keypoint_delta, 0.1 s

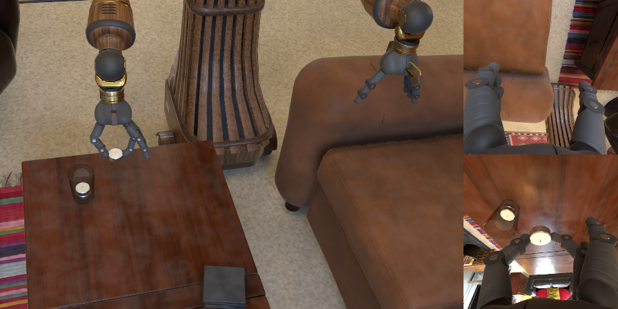R -180 1124 1084, 7 94 -33, 98 0 20, 31, tips 0 -26 145, 23 78 145, 0 23 146, -23 78 145. L 500 938 1178, 0 100 0, -96 0 -27, 126, tips 0 76 145, 23 -74 147, 0 -74 147, -23 -74 147. Camera 1267, 8 71 70, 99 -11 0

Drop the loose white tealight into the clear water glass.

R458501482514500503485501497t500509498i500500500m500487496r500500500 L500500500
